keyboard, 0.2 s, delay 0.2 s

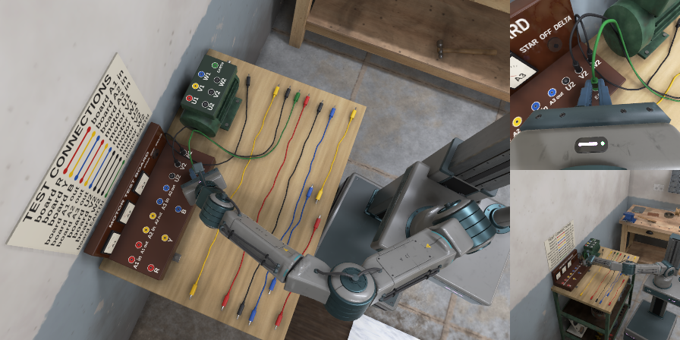R -152 1086 305, -34 69 64, 88 0 47, 11. Base. Camera 1171, 2 96 27, 100 -2 0

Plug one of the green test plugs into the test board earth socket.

> f10 x5
